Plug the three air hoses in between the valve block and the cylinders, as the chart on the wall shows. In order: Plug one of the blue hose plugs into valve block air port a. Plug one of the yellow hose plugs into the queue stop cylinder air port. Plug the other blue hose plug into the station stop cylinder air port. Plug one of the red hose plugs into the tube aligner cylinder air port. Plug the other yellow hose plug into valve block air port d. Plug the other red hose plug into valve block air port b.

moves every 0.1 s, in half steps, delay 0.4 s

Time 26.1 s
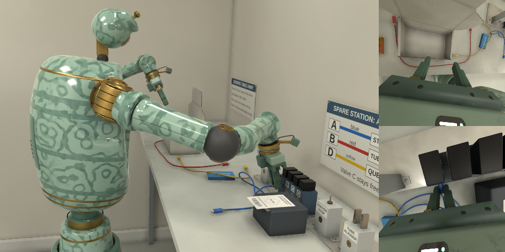C513 R576612522527596506521500402011e522559459 L475570659547586481508475404054e384553674

hold
R498498499
hold
hold
hold
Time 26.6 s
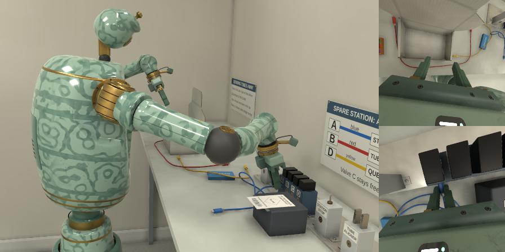C513 R576613522530595507521500402011e521559457 L476571659546587481508475404054e384553674

R498498499
hold
hold
hold
R498498499500500500521
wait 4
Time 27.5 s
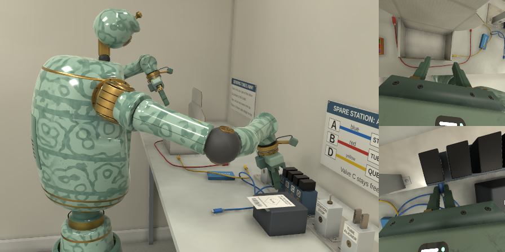C513 R576613522530595507521500402011e521559457 L476571659546587481508475404054e384553674

R488486497500498500500
R471462492500496500500
R454452509500484500500
R442458539500464500500
R450476574501448498500
R465494602502442499500
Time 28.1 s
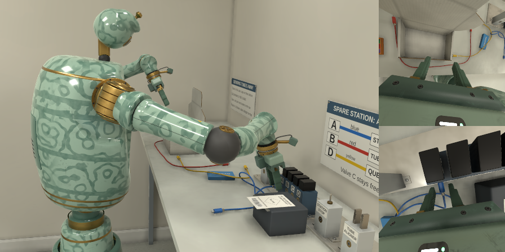C513 R575611522530595507521500402032e521559457 L476571659546587481508475404054e384553674

R475504618502440499500
R479504621502438499500
R479504621502438499500
R476504622502438499500
R477504620502440499500
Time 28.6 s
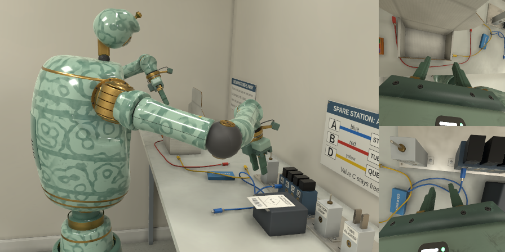C513 R563603536527595518554500416032e522556459 L475571659546587481508475404054e384553674

R477504620504440499500
R483510611504444499500
R493518597502450499500
R510530571502462499500
R529546541502476499500
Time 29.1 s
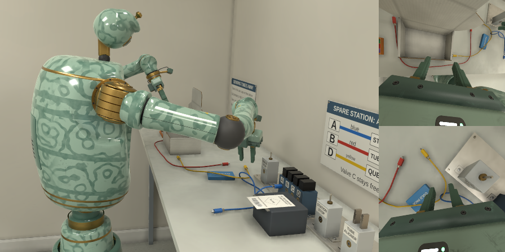C513 R558605569513594531591500460032e527557484 L476571659546587481508475404054e384552674

R537548518502488499500
R533538507501494498500
R520524501
R508510500
hold
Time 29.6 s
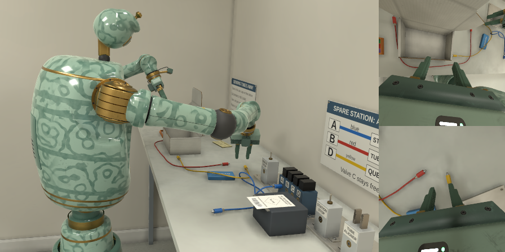C513 R558612592500593536600500500032e524558509 L476571659546587481508475404054e384552674

R501500498
hold
R500502500
R499504504
R498508506
